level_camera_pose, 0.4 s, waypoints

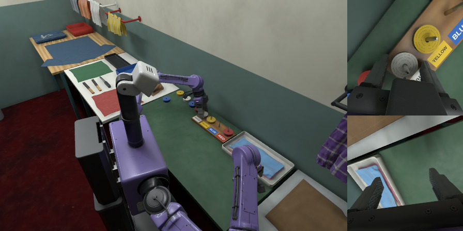R 281 771 519, 28 94 20, -85 34 -41, 93. L 161 847 1058, 25 94 -21, -40 -10 -91, 66. Base. Camera 887, -2 63 78, 100 3 0
R570693380528594520415534459093 L540712515525594479460490409066 B500500500

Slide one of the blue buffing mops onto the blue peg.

R570680380 L540699515525594479460490409066
